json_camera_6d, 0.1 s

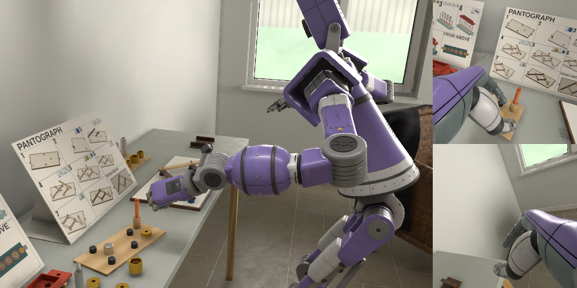R 253 -164 1938, -83 48 28, 15 -29 94, 19, tips 15 23 124, 15 71 126, 7 44 74, -10 40 66. L -146 154 1106, -22 50 83, 96 -5 28, 19, tips 15 -23 125, 15 -71 126, 7 -43 74, -10 -40 66. Base. Camera 1422, 4 -95 -30
{"right": {"position": [0.253, -0.164, 1.938], "rotation": [-0.533, -0.829, -0.170, 0.151, -0.291, 0.945], "gripper": 0.019, "thumb": [0.015, 0.023, 0.124], "index": [0.015, 0.071, 0.126], "middle": [0.007, 0.044, 0.074], "ring": [-0.010, 0.040, 0.066]}, "left": {"position": [-0.146, 0.154, 1.106], "rotation": [-0.179, -0.862, 0.473, 0.959, -0.045, 0.281], "gripper": 0.019, "thumb": [0.015, -0.023, 0.125], "index": [0.015, -0.071, 0.126], "middle": [0.007, -0.043, 0.074], "ring": [-0.010, -0.040, 0.066]}, "base": [0.000, 0.000, 0.000]}

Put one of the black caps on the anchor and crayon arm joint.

{"right": {"position": [0.252, -0.164, 1.938], "rotation": [-0.534, -0.829, -0.169, 0.151, -0.290, 0.945], "gripper": 0.019, "thumb": [0.015, 0.023, 0.124], "index": [0.015, 0.071, 0.125], "middle": [0.007, 0.043, 0.073], "ring": [-0.010, 0.040, 0.066]}, "left": {"position": [-0.152, 0.173, 1.065], "rotation": [-0.284, -0.864, 0.416, 0.903, -0.096, 0.418], "gripper": 0.019, "thumb": [0.015, -0.023, 0.125], "index": [0.015, -0.070, 0.126], "middle": [0.007, -0.043, 0.074], "ring": [-0.010, -0.040, 0.066]}, "base": [0.000, 0.000, 0.000]}
